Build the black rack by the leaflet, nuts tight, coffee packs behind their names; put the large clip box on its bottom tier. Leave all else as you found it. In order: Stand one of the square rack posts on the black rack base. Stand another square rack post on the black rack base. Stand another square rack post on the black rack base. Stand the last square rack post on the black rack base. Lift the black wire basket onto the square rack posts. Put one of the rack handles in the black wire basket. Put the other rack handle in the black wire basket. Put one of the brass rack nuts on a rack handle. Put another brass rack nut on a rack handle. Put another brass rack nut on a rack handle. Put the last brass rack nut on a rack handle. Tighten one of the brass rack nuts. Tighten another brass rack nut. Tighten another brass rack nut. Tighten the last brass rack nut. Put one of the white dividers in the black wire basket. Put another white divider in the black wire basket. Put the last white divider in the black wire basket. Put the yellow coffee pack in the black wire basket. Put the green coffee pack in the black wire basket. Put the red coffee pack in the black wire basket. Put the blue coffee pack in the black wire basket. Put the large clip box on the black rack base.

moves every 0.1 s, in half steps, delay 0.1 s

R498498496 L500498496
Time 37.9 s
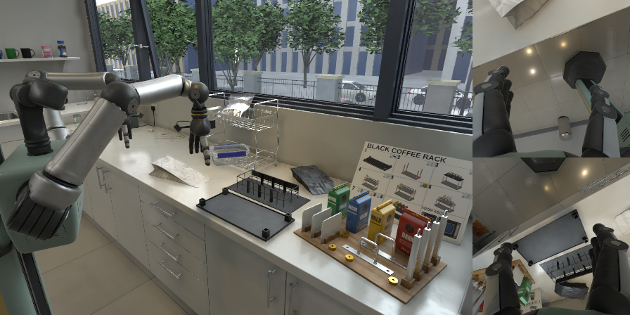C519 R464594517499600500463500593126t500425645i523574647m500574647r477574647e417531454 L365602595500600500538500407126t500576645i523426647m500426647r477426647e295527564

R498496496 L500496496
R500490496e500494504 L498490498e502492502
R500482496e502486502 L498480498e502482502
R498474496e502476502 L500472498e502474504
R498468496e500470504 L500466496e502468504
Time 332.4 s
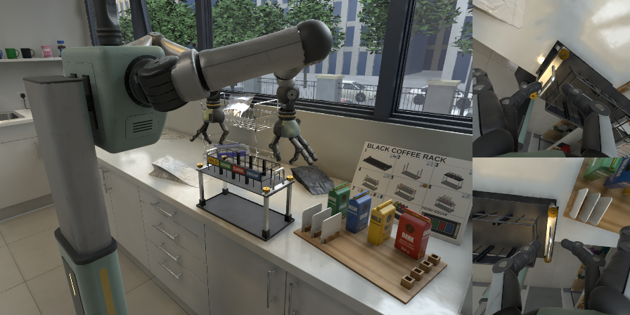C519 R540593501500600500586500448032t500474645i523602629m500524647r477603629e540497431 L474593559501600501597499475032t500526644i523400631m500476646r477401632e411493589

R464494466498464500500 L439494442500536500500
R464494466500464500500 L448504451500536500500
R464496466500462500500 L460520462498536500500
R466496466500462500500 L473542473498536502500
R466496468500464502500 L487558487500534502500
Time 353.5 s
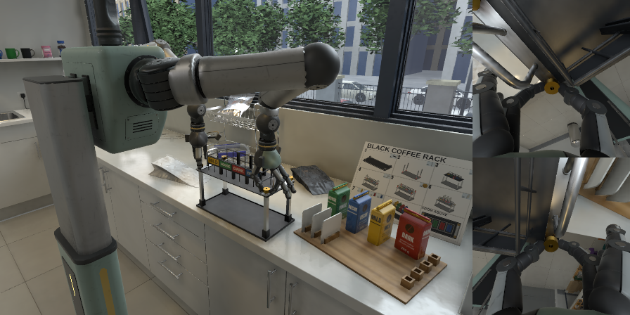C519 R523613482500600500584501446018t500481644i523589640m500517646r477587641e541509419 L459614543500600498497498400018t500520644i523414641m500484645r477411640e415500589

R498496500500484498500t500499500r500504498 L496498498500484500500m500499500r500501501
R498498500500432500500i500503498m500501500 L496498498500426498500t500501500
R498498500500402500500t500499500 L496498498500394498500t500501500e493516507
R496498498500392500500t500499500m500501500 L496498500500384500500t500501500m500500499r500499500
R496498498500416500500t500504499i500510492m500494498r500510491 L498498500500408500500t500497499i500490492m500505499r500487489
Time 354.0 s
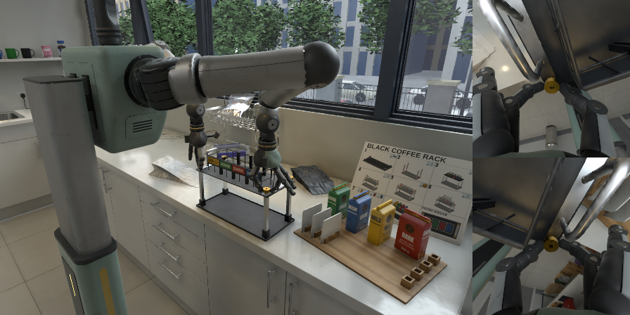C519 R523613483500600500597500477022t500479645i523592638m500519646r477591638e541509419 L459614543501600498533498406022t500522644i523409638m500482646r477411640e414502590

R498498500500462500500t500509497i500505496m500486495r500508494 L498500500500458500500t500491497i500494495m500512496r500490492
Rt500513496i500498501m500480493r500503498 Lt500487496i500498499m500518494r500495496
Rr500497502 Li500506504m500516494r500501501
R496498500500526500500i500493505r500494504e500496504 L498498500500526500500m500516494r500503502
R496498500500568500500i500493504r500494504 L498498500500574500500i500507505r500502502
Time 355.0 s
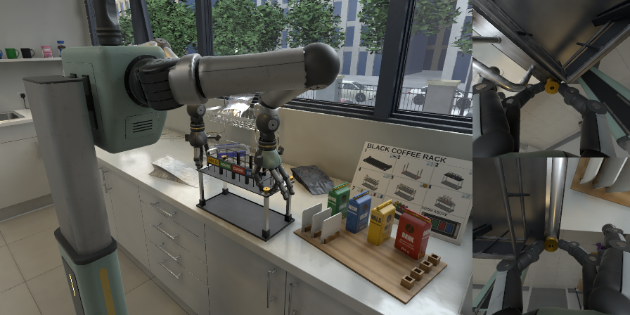C519 R523613482500600500579500439019t500481644i523585641m500517646r477587641e541509419 L459614543500600498488498401018t500520644i523414641m500484645r477413641e416499588

R498498498500432498500t500499500m500501500 L496500500500426500500t500501500r500497498
R498498498500402500500e499492506 L496500500502394500500t500501500
R498498498500396500500t500499500m500501500 L498500500502386498500t500501500m500500499
R498498500500418500500t500498500m500502500 L498498500502410498500t500502500m500499500e496512504
R496498500500460500500 L496498500500456500500t500501500
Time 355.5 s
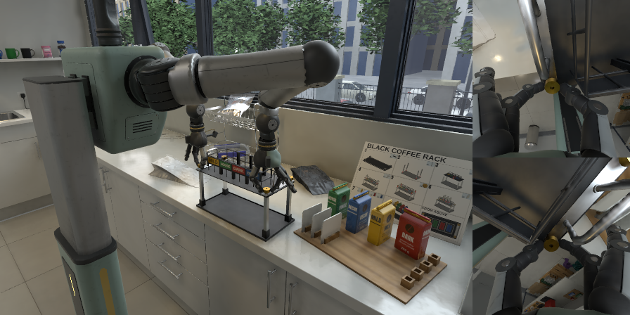C519 R523613482500600501600500505024t500479645i523589639m500520646r477591638e541508419 L459614543502600499560498420022t500522644i523409638m500482645r477409638e414504590

R496498500500490500500
Rt500499500i500504497r500503498 L498500498
Rt500499500i500507495m500501500r500506495 L498500498500500500500
Rt500499500i500509493r500506495 Li500497498m500498500r500498498
Rt500499500i500509493 Li500493495m500497500r500495496
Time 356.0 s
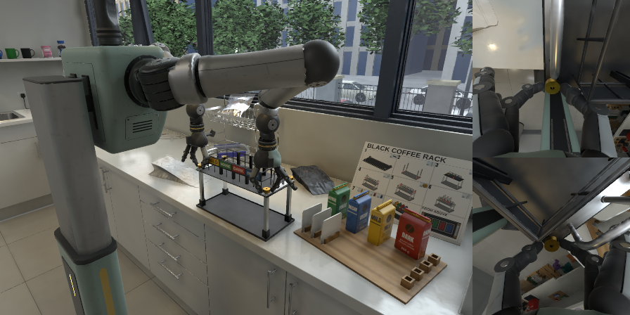C519 R523613482500600501599500515027t500477645i523594636m500521646r477595636e541508419 L459614543502600499569498427024t500523644i523409638m500482646r477409638e414504590

Rt500503500i500508494m500497500r500508493 Lt500498501i500489491m500501501r500489491
Rt500502500i500504497 Lt500497501
Rt500506498i500499501m500491497r500506495 Lt500496501
Rt500501500i500500499m500501500r500506495 Lt500496499i500498499m500505499
Rt500502500i500500499m500496499 L496498500t500493497i500504503m500511496r500501500
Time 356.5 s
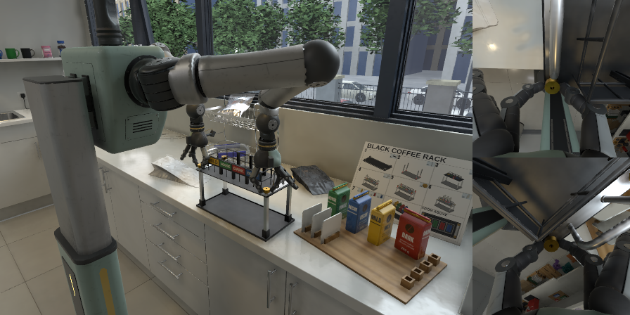C519 R523613482500600501599500515022t500480644i523601630m500519646r477598633e541508419 L459614543502600499569498427022t500521645i523398630m500482647r477400631e414504590

Rt500506498i500497502m500490497r500501499 Lt500498500i500499500m500501500r500498498
Rt500511496i500496503m500482493r500496503 Lr500497497
Rt500511496i500495504m500482493r500493506 Lt500498500m500499501r500497498
R498498498500524500500t500511496i500494505r500494505 L496498500500526500500r500496496
R496498498500568500500i500494505r500494505 L496500500500574500500
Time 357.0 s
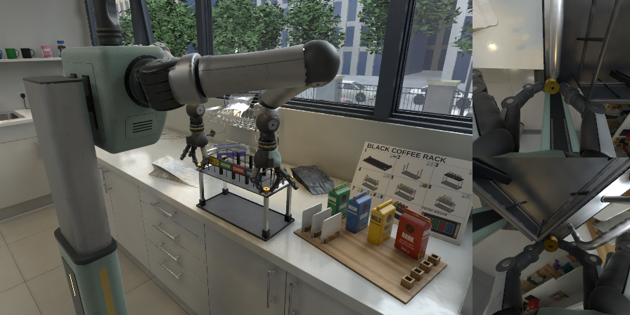C519 R523613482500600501599500513019t500481644i523597633m500517645r477597634e541508419 L459614543502600499567498426021t500521645i523397629m500482647r477400631e414504590

R496498500500598500500i500493504r500494504 L498500500500606500500t500497499r500498498
R498498500500604500500i500493504r500495503e500504504 L498500500498614500500m500501499e511480489
R498498500500582500500t500506498i500499501m500491497r500499500 L498498500498590500500t500501499m500498499
R496498500500540500500t500501500i500505497m500500501r500504498 L498498500500542500500t500503500m500496499
R496498500500486498500t500499500i500505497m500501500r500502499 L496498500500484500500t500504499m500496499
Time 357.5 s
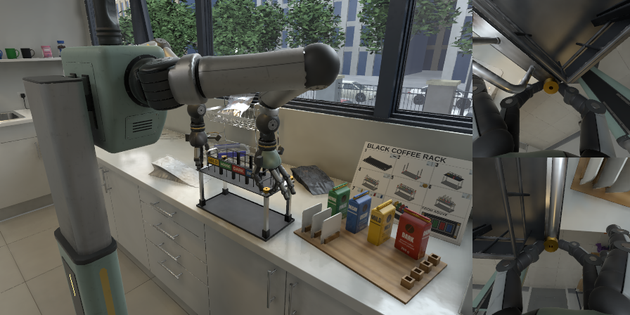C519 R523613482500600501579501439019t500481644i523590638m500517646r477590639e541509419 L459614543500600498488498401022t500520645i523397629m500480647r477397629e416499589

R498498500500432498500 L496498500500426500500t500504500
R498498500500402500500t500499500m500500499r500501500e499490508 L496500498500394498500m500499500
R498498498500392500500t500499500m500501500r500502499 L496500498502384498500
R496498498500418500500t500503499i500508494m500495499r500509492 L498498500502412500500t500497500m500503500
R496498498500460500500t500508498i500502499m500487496r500506495 L498498498500456500500t500496500m500504500
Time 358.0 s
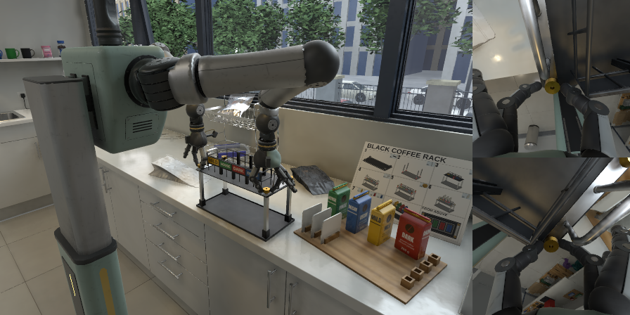C519 R523613482500600501600500505024t500479644i523594636m500520646r477594637e541508419 L459614543502600499561498420029t500524645i523397629m500477646r477397629e414504590

Rt500512496i500496503m500481493r500501499 Lm500504500e502496498
Ri500494505r500494505 Lt500500501m500501500
Rt500511496i500493505m500483493r500494505 Lt500497499i500502502m500505498r500502502
Ri500493504r500493505 Lt500492497i500506505m500511496r500506505
Ri500493504 Lt500487495m500518493r500506505
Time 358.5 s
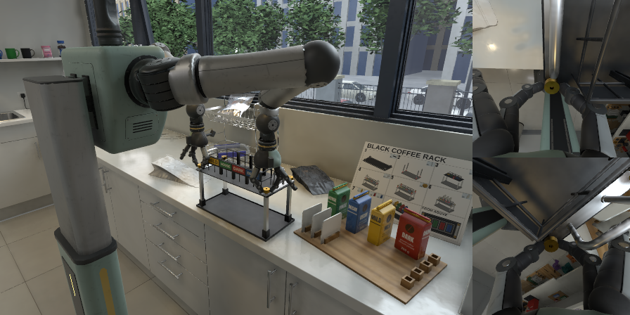C519 R523613482500600501599500515018t500481644i523592638m500517646r477594637e541508419 L459614543502600499569498427021t500521645i523398630m500482646r477398630e414504590

Ri500493504 Li500506505r500506505
R498498500500524500500i500493504r500496503 L496498500500526500500t500488496i500506505r500506505
R498498500500568500500i500493504r500495503 L496498500500574500500i500506505r500507505
R498498498500598500500e500504504 L496498500500606500500i500507505r500507505
R496498500500608500500i500496502r500499500 L498498500500616500500r500506504
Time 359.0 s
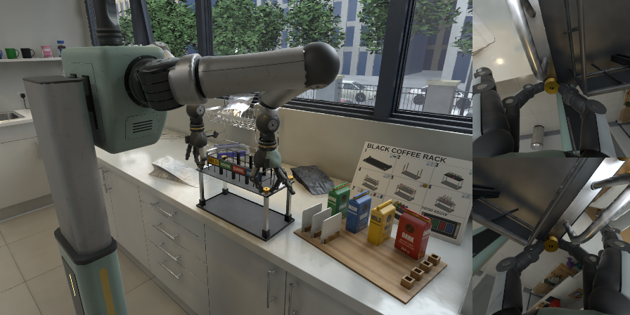C519 R523613482500600501598500482018t500481644i523581644m500517645r477586642e541509419 L459614543501600498538498408018t500519644i523407637m500484645r477408638e414503590

R496498500500584500500t500506498i500499500m500491497r500502499 L498498500498592500500t500494498i500501500m500508497r500501501
R498498500500540500500t500499500i500502499m500499500 L498498498498544500500t500501500i500496497m500501500r500496498
R498498500500484500500m500501500 L498498498500482500500m500499500
R498498500500432500500 L496498500502426500500t500501500i500498499e496510504
R498498500500402500500t500499500m500501500e500488504 L496498500500394498500t500501500i500499500
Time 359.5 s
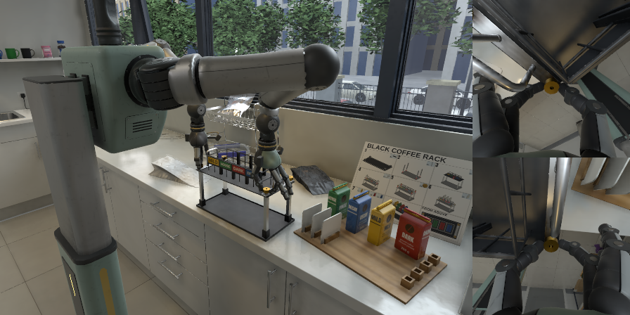C519 R523613482500600500587501450021t500480644i523581644m500519646r477588641e541510419 L459614543500600498503498400021t500521644i523407637m500481646r477408638e415500589

R496498498500394500500t500499500m500501500 L498500500500386498500t500501500i500499500m500500499
R496498500500418498500t500503500i500520487m500495499r500514489 L498500500502412500500t500497499i500492493m500504499r500490491
R498498500500462500500t500508498i500515491m500487496r500511492 L498500500500456500500t500491498i500495496m500511497r500493494
R498498498500490500500t500512496i500505497m500481493r500505496 Lt500487496i500500499m500517495r500497498
Ri500496503r500495503 L498498500i500506505r500502501
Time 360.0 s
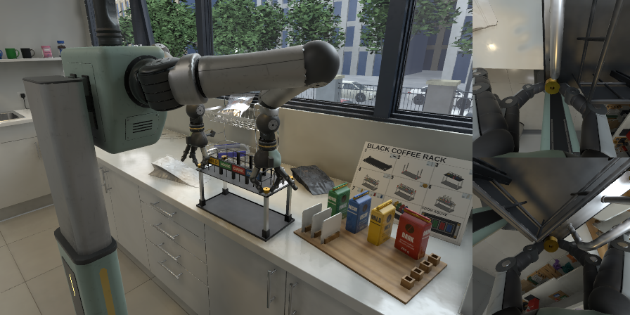C519 R523613483499600500599501515020t500480644i523596635m500518646r477597634e541508419 L459614543502600498569497428019t500520644i523401633m500483645r477405636e414505591

R496498498500526500500t500512496m500483493 L496498500502528500500t500488496m500516494r500503502
R496498500500570500500i500494504r500493504 L496498500500574500500i500507505r500504503e509482491
R498498500500598500500i500496502r500493504 L498498500500606500500r500507504
R498498500500606500500r500493504e500506504 L498498498500616500500i500503502r500506504
R496498498500584500500t500506498i500501499m500491497r500499501 L498498498498592500500t500494498i500499499m500508497r500501501
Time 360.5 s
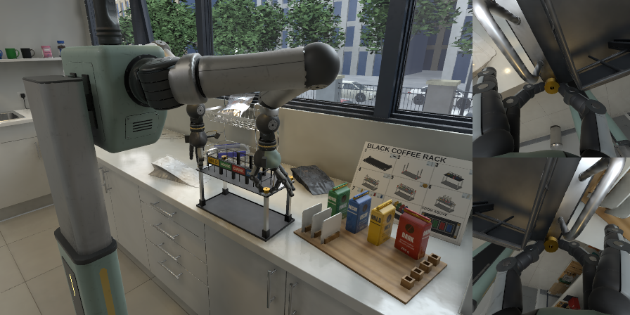C519 R523613482500600500592500462019t500481644i523587641m500517646r477587640e541509419 L459614543501600498517498401018t500519644i523411640m500484645r477412640e415501590

R496496498500538498500t500500499i500503499m500500501r500504498 L498498498498542500500t500501500i500497498m500501500r500495497
R498498500500484498500t500499500i500502499m500501500r500505497 L496498500500484500500m500499500
R498498500500432500500i500502499 L496498500500428500500t500501500
R498498498500404500500t500499500m500501499e500490504 L496500498500394500500t500501500e495518507
R498498498500394500500t500499500 L498500498502384500500t500501500m500499500r500499499
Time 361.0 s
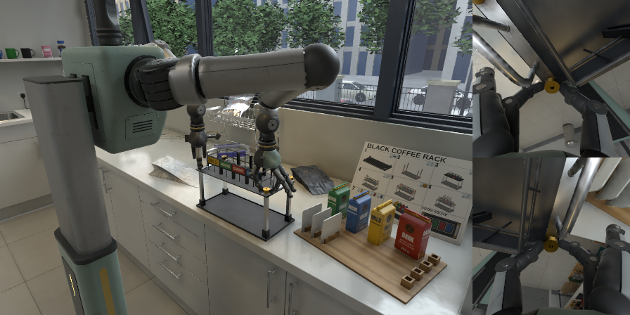C519 R523613482500600501595500468022t500479644i523590639m500519646r477590639e541510419 L459614543501600497523497403022t500521645i523409638m500482646r477409638e415501590

R496498500500418500500t500503500i500511491m500494499r500511492 L498498500502410498500t500496499i500490492m500504499r500490491
R498498500500460500500t500508498i500506495m500486496r500506496 L498500500500456498500t500491497i500495496m500512496r500492494
Rt500512496i500501499m500481493r500498501 L496500500500488500500t500487496i500501500m500518494r500496497
Ri500493505 Li500506505r500502501
R496498500500524500500t500512496m500483493r500493504 L498498500500528500500t500488496i500507505r500505504
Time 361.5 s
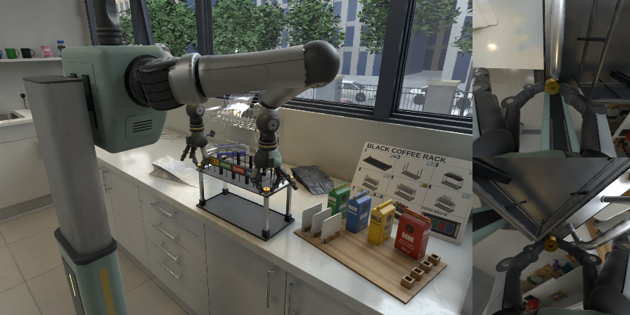C519 R523613482500600501599500515019t500480644i523596634m500517646r477596635e541508419 L459614543502600499569498428018t500520644i523404634m500484645r477403634e414504591

R496498500500568500500i500493504r500493504 L498498500500574500500i500507504r500506504
R496498500500598500500i500493504r500493504e500502502 L498498500500606500500i500504502r500507504e509480491
R496498500500608500500i500493504 L496498500498616500500r500505503
R496498500500584500500t500506498i500499501m500491497r500499500 L498498498498592500500t500494498i500496498m500508497r500499500
R498498500500540500500t500499500i500504498m500499500r500504498 L496498498500544500500t500501500m500501500r500496498
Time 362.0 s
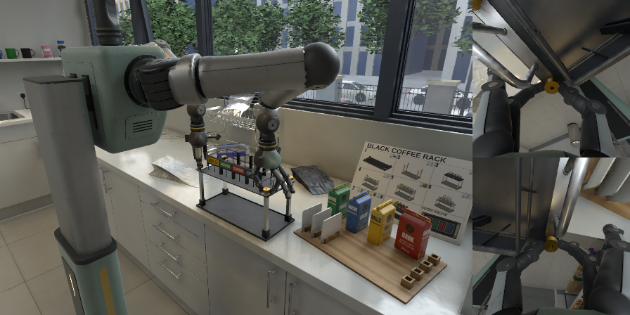C519 R523613482500600500588500453018t500481644i523586641m500517646r477585641e541509419 L459614543501600498506498400018t500520644i523416643m500484646r477413640e415501589

R498498500500484500500m500501500 L496498498500484500500m500499500r500496498
R496498500500432498500t500499500 L496500498500426500500t500501500e495512507
R496498500500402500500m500501500 L496500500500392498500t500501500
R498498500500394500500t500499500m500501500e500488504 L496498500502386498500t500502500i500501500m500500499
R498498498500418500500t500498500m500501500 L498498500502410500500t500502500m500499500
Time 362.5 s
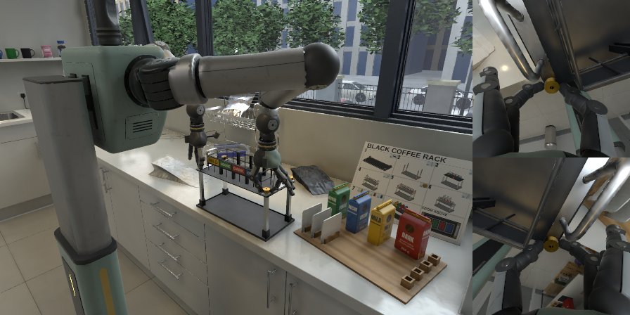C519 R523613482500600500599500487023t500479644i523589639m500519646r477589639e541509419 L459614543502600498544498410022t500522644i523411640m500482646r477409639e414502590

R498498500500460500500 L498500500500456500500i500499500
R498498498 Lm500499500
Ri500503498m500501500r500503498 Li500492495m500498500r500496497
Rt500499500i500508494m500502500r500508495 Li500490493m500497500
R496498500t500503500i500513490m500498500r500513490 Lt500497500i500487490m500502501r500489491
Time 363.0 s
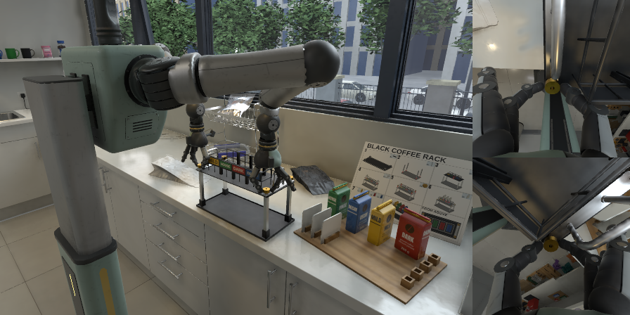C519 R523613482499600501599500515025t500477644i523591639m500520646r477590638e541508419 L459614543502600499569498428025t500523645i523408638m500480646r477408638e414504591

Rt500501500i500510492r500510492 Lt500499500m500502500
Rt500505499i500503497m500491498r500503497 Lt500495499i500496497m500508498r500493494
Rt500501500i500503498m500499500r500503497 Lt500499500i500498498m500501500r500495496
Rt500502500m500497499r500502499 Lt500498500m500503500
Rt500506498i500498502m500491497r500499501 Lt500494498i500501501m500509497r500499499
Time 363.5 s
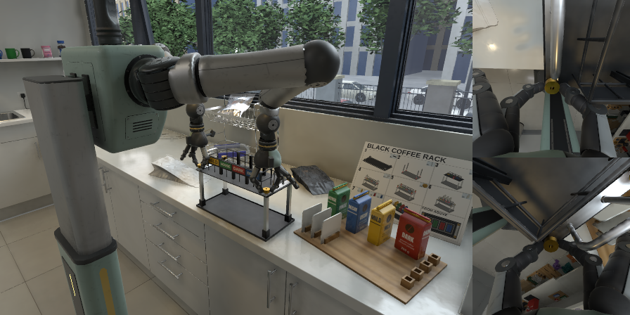C519 R523613483500600501599500515021t500479644i523600631m500518646r477600631e541508419 L459614543502600499569498427021t500521644i523399630m500483646r477400632e414504591

Rt500511496i500494505m500483493r500495504 Lt500489496i500504503m500517493r500504504
Rt500511496m500482493r500494505 Lt500488496i500506505m500517493r500506505
R498498498500524500500t500511496i500494505m500482493r500494505 L498498500500526500500t500488496i500507506m500517493r500506505
R496498498500568500500i500494505r500494505 L498498500500574500500i500506505r500508506
R496498498500598498500i500493505r500493505 L498498498500606500500i500506504e505478493
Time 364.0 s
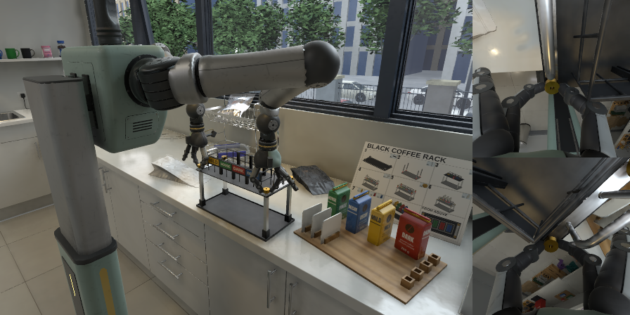C519 R523613483499600501600501508019t500481644i523596634m500517645r477597634e541508419 L459614543502600499562498422018t500520644i523405635m500484645r477405636e414504591

R496498500500608498500i500493505r500493504e502504502 L498498498498616500500r500504503
R496498500500582500500t500505498i500499501m500491497r500499501 L498498498498590500500t500495498i500501500m500509497r500499499
R498498500500540500500t500499500i500505497m500499500r500504497 L496498498500544500500t500501500i500495496m500501500r500496497
R498498498500486500500m500501500 L496498498500484500500i500495497m500500499
R498498498500432500500e500490504 L496498498500426500500t500501500m500500499
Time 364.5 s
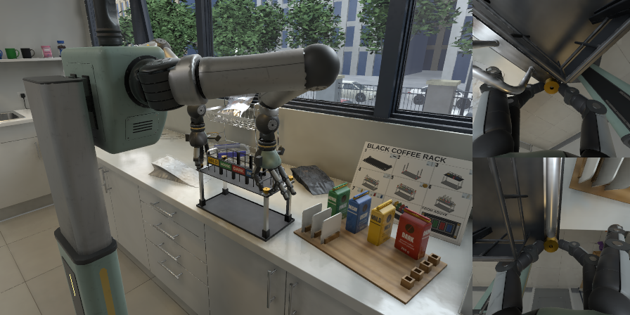C519 R523613482500600500580500440020t500480644i523593637m500518646r477592637e541510419 L459614543500600498489498401020t500520644i523413642m500482646r477411640e416500589

R496498500500400500500t500499500m500501500 L496500498500394500500t500501500i500494496m500500499
R496498500500392500500m500501500 L496500500502384498500t500502500
R498498500500418500500t500501500i500509492m500497499r500508494 L498500500502410498500t500497499i500488491m500504499r500487490e496514504
R498498500500462500500t500506499i500507494m500489497r500504497 L498500500500456500500t500491498i500493494m500511497r500490493
Rt500511497i500503497m500482494r500497502 L498498500t500487496i500498498m500517494r500496497
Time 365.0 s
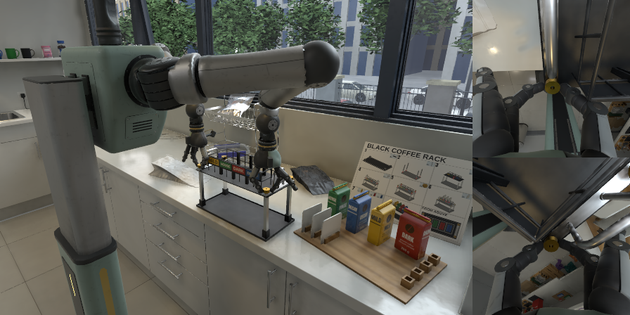C519 R523613482500600501599500514023t500479644i523595636m500519646r477598633e541508419 L459614543502600499567498426021t500522644i523404635m500483645r477406637e414504591

Rt500511496i500498502m500482493 Li500504503r500504503
R496498498500524500500t500511496i500496503m500482493r500494505 L498498500500528500500i500505503m500516494r500506505
R496498498500568500500i500497502r500493504 L498498500500574500500t500488496i500503502r500507505
R496498498500598500500i500497502r500493504e500502504 L498498500500606500500
R496498500500608500500i500496502r500494504 L498498500500618500500t500489496i500499499
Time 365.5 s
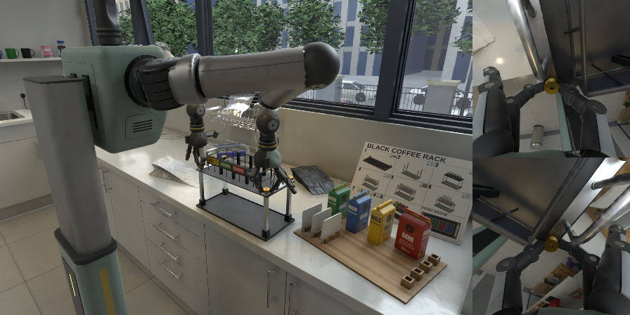C519 R523613482500600500598500481018t500481644i523591638m500517645r477590639e541509419 L459614543501600498538498408018t500520644i523413641m500484645r477410639e414503590

R496498500500582498500t500506498i500499501m500491497r500501500 L498498500498590500500t500494498i500498499m500508497r500498499
R498498500500540498500t500501500i500502499m500500501r500504498 L496498498498542500500t500501500i500498499m500501500r500495497
R498498500500484500500t500499500m500501500 L496498498500482500500m500500499e500498500
R498498500500432500500r500503498 L496498498500428500500t500501500m500500499
R498498498500402500500t500499500m500501499e500492502 L496498498500396498500t500501500
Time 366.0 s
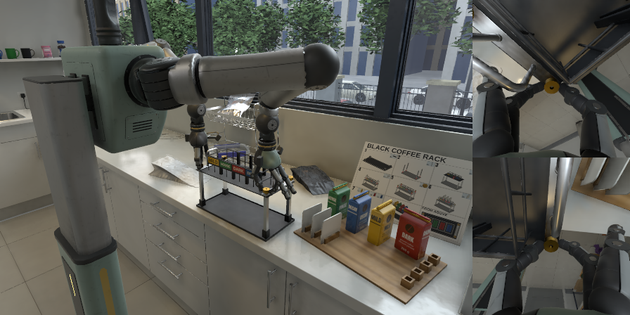C519 R523613483500600500587500450021t500480644i523592638m500518646r477591639e541510419 L459614543500600498502498400021t500521644i523412641m500482645r477410639e416500589

R498498498500394500500t500499500 L498500498502384498500t500502500m500499500
R496498500500418500500t500503499i500510492m500495499r500510492 L498500500502410500500t500497499i500486489m500503500r500488490
R498498500500460500500t500508498i500507494m500486496r500505496 L498500500500456500500t500491498i500489492m500510498r500491493
Rt500512496i500502498m500481493r500499500 L498498500500488500500t500487496i500495496m500517494r500496497
Ri500495504r500494505 Li500504503r500502502
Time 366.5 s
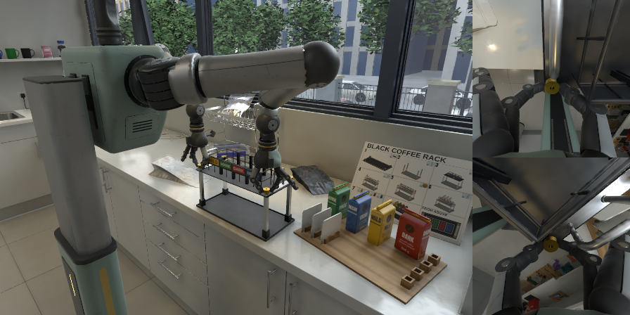C519 R523613482500600501599500515019t500480644i523598633m500517645r477597634e541508419 L459614543502600499569498427019t500520644i523402634m500483645r477404635e414505591

R496498500500524500500t500512496i500494505r500493505 L498498500500528500500t500488496i500506505m500516494r500505503
R496498500500568500500i500493505m500483494r500493504e500500504 L498498500500574500500i500507505r500505503e504482496
R496498498500598500500r500496503 L496498500500606500500m500516494r500504503
R496498498500606500500t500511496 L496498500498616500500r500507504
R498498500500586500500t500505498i500501500m500491497 L498498500498592500500t500494498i500498499m500509497r500503502
